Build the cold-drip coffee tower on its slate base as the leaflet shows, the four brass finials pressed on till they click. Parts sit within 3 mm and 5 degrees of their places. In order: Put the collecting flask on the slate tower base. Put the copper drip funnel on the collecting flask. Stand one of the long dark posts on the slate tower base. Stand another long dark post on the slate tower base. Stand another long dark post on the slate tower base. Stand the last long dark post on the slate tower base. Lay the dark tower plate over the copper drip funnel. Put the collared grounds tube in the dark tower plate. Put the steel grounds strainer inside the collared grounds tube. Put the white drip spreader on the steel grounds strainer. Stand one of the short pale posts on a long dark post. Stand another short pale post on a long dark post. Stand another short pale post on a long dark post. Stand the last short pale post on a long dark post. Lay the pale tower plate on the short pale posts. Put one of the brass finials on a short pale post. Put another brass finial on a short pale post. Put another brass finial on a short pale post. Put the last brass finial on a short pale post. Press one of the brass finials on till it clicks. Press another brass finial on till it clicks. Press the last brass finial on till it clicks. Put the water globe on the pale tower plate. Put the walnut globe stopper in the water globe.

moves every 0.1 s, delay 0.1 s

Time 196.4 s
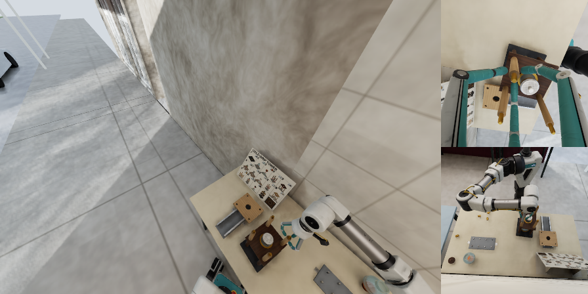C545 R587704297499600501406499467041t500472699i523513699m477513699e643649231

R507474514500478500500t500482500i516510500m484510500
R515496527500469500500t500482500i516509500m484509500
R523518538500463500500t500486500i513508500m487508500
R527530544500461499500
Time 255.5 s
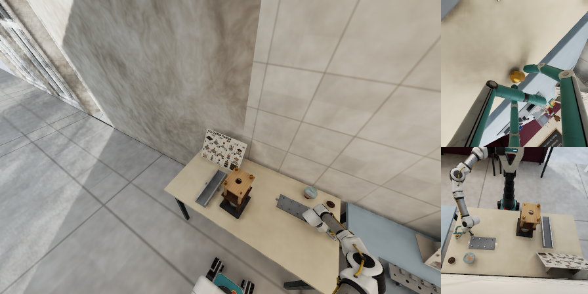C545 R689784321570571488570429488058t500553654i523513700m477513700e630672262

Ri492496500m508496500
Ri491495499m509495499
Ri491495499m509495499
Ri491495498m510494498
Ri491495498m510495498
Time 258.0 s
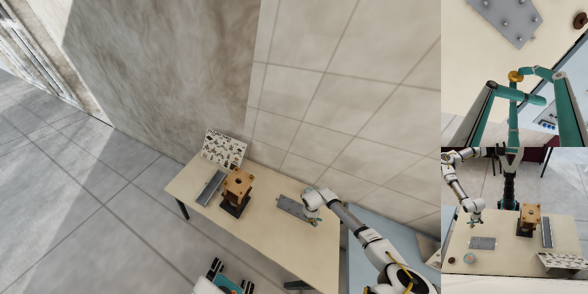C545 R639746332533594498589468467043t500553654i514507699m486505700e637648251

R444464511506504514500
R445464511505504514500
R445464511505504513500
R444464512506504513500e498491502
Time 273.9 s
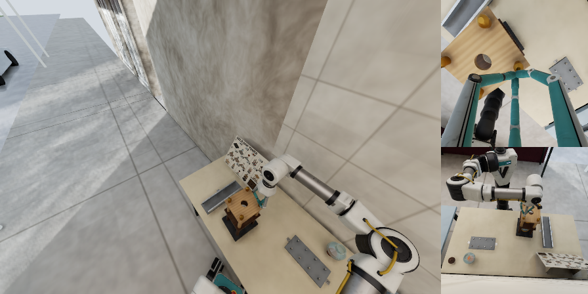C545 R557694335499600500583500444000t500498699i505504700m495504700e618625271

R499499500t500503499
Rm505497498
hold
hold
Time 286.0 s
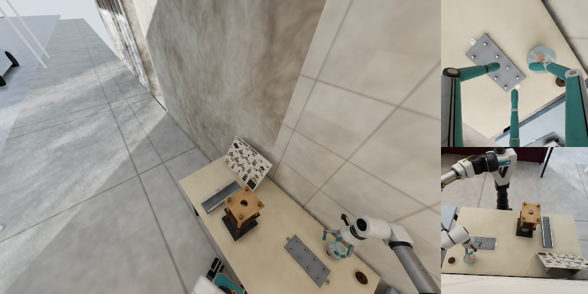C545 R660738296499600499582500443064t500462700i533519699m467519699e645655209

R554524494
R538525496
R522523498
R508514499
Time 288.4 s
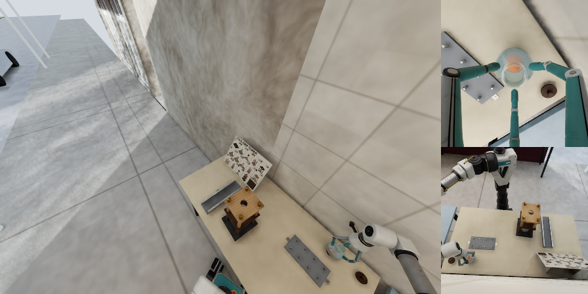C545 R675756294500600500582500443063t500462700i532519699m467519699e645661213

Rt500501500i499499500m501499500
Rt500507498i491495498m509495498
Rt500503500i498499500m501499500
Rt500504500i496498500m503498500
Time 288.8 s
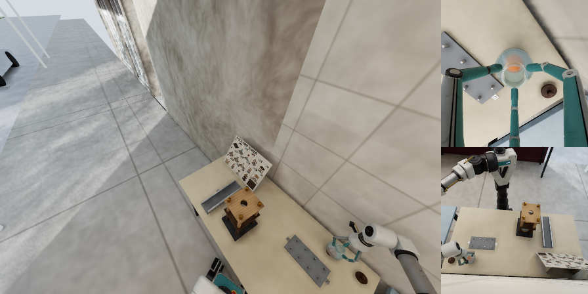C545 R675756294500600500582500443047t500470699i526515699m475515698e645661213

Rt500499501i500500501m499501501
Rt500508498i489494497m510494498
Rt500516495i479488493m520488494
Rt500522494i473484490m526485491
R498496500t500520494
R498485500
R498471500
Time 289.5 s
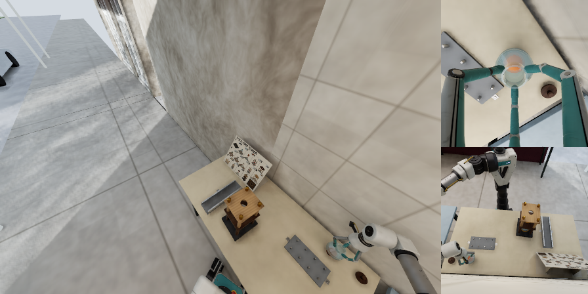C545 R675755294500600500582500443043t500472698i524514699m477514699e645661212

R498452500m525485491e500485495
R497439499e500481495
R492433501e499480495
R484433504e499482498
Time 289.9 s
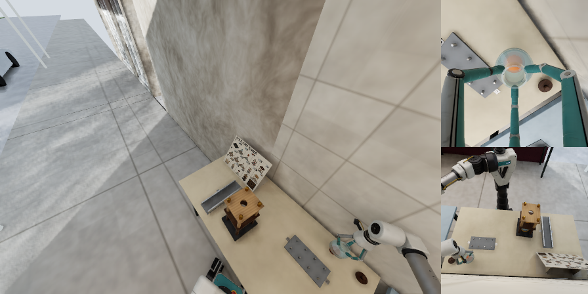C545 R675740294500600500582500443043t500472698i524514699m477514699e645655210

R473437508500500500500e499483501
R462442511e499485503
R454448514e499485508
R449453516e499487511
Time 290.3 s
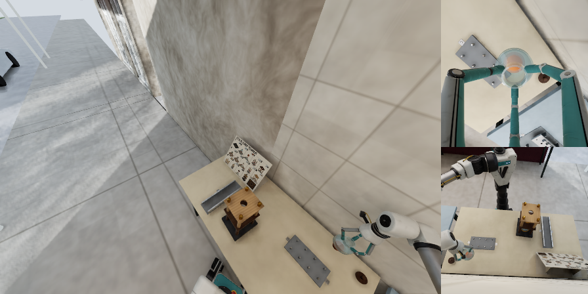C545 R666720297501600501582500443043t500472698i524514699m477514699e644649210

R447458517e499487513
R445460517e498486515
R443463517
R442464518
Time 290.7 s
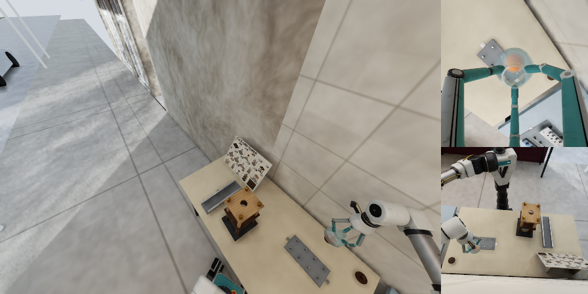C545 R648706303501600500582500443043t500472698i524514699m477514699e644643215

R441466518
R441467519
R440467518
R441467518e492481529
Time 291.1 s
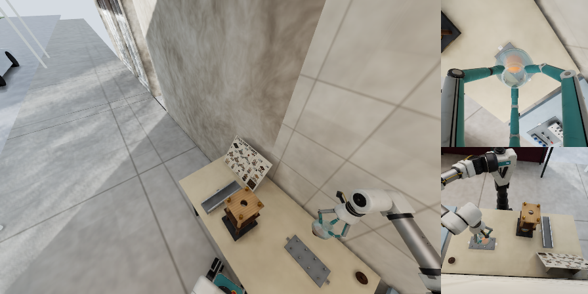C545 R628695309501600500582499443043t500472698i524514699m477514699e642638225

R441467518e490480531
R441467518e488479531
R441467518e486480533
R441467518e484480534
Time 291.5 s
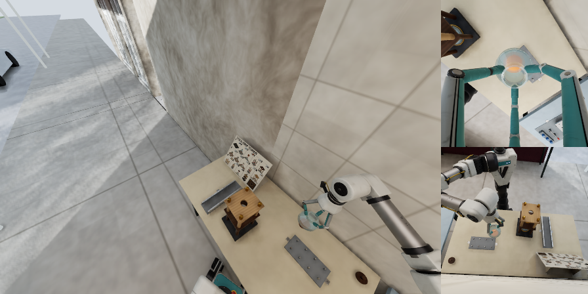C545 R609685316501600500582500443043t500472698i524514699m477514699e638630236

R440467518t500518495i474483490m526485490e482480535
R440467518e479479535
R441467518e476479536
R441467518e473478535
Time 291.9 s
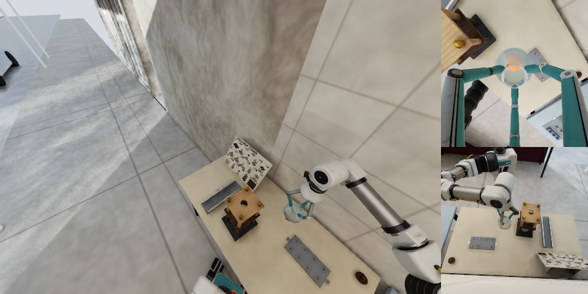C545 R589674322501600500582500443043t500472698i524514699m477514698e630622250

R441467518e471479534
R441468518e468478534
R440469518e466479533
R440469518e463480532
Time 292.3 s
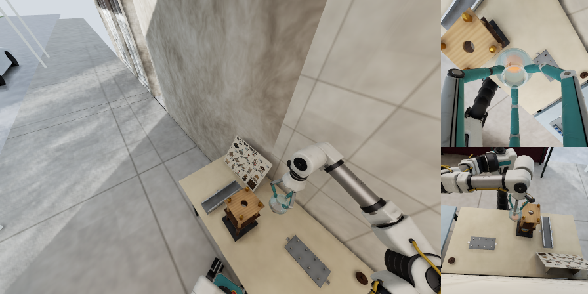C545 R569664328501600500582500443042t500472698i524514699m477514698e618613262

R439472519e460482532
R438476519e458484531
R438487519e459489530
R442502518e464497528
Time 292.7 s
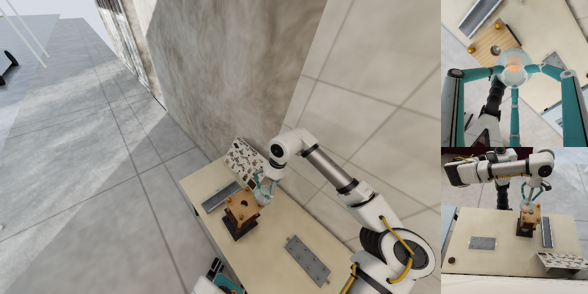C545 R549655335500600500582499443042t500472698i524514699m477514698e603607273

R459525512e482509521
R478543506e500519514
R493548501e511522508
R499540499i473485491e513520504
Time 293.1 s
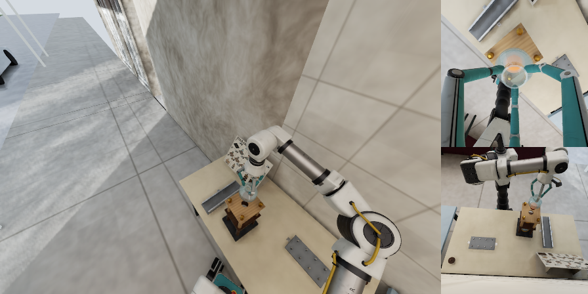C546 R537665338501600500582499443042t500472698i524514699m477514698e601611279

R499523499e509513502
R498509499e504507501
Re502503501
hold
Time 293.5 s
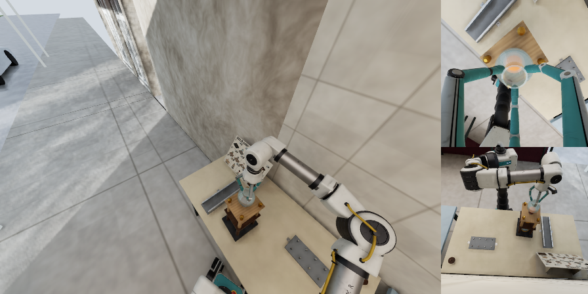C545 R536673338500600500582500443042t500472698i524514699m477514698e602614280

hold
R498498499
R498499499
R498500500500500499500
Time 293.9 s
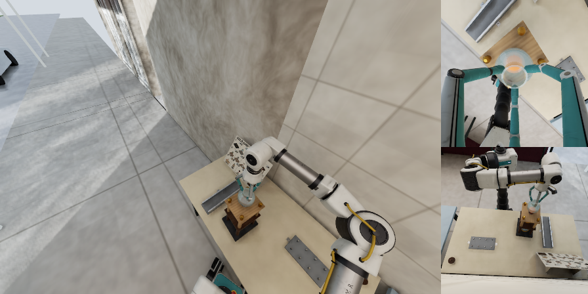C545 R536674339500600500582500443042t500472698i524514699m477514698e602614280

R498501500
R498503500
R498504499
R498505499
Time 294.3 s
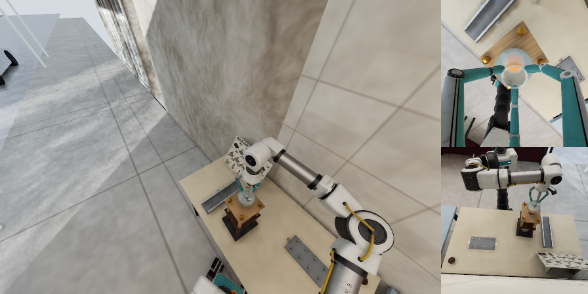C545 R536676339501600500582499443042t500472698i524514699m477514698e602615281

R499504499
R498504500
R498504500
R498505499
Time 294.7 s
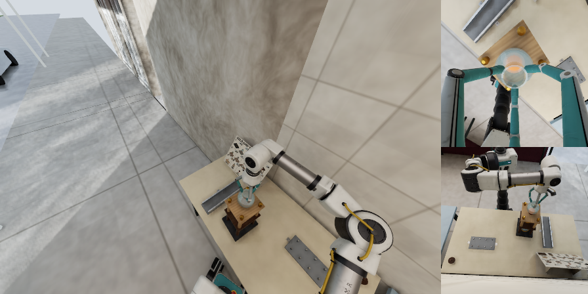C545 R536678339501600500582499443042t500472698i524514699m477514698e602616281

R498505499
R499505499
R499504499
R498504499
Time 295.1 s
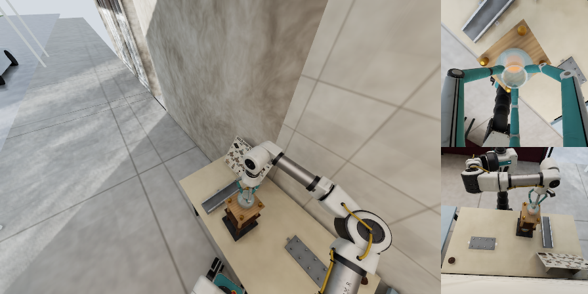C545 R536681339501600500582499443042t500472698i524514699m477514698e603617281

R498504499
R498505500t500517496i474484490m525484490
R498505500
R498505500
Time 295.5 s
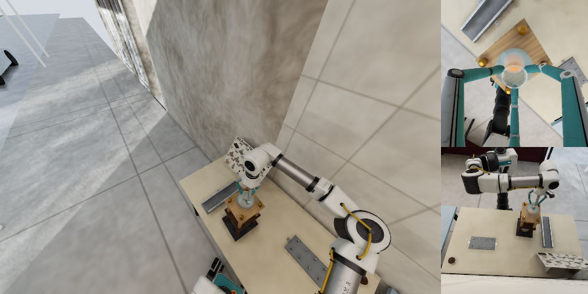C545 R536683339501600500582499443043t500472698i524514699m477513698e603618281

R498504499
R499504499
hold
R498497500
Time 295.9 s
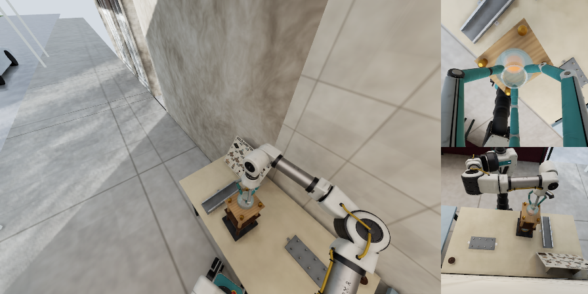C545 R536684339501600501582500443042t500471698i524513698m477513698e604619282

R498497500
hold
hold
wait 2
R498500499t500510498i485492496m514492496
